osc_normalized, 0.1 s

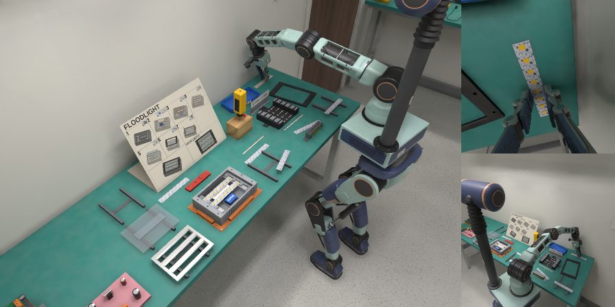R 736 -40 24, 7 -34 -94, 98 19 0, 21. Base. Camera -492 1201 1112, 56 -46 -69, -64 -77 -1

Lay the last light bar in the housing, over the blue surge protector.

[-0.010, 0.008, 0.038, 0.000, 0.000, 0.000, 0.72, 0.000, 0.000, 0.000]
